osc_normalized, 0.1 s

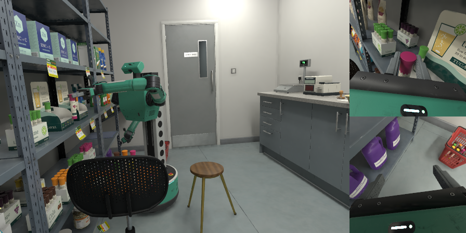R -68 -346 533, -43 -70 -56, -90 32 29, 110. L 755 116 1099, 99 -1 -14, -1 -100 0, 33. Base. Camera 1530 1391 1170, -81 -56 -17, -56 83 -5

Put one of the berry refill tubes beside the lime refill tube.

[0.000, 0.000, 0.000, 0.000, 0.000, 0.000, -1.00, 0.076, -0.084, -0.002, 0.000, 0.000, 0.000, 0.49, 0.000, 0.000, 0.000]
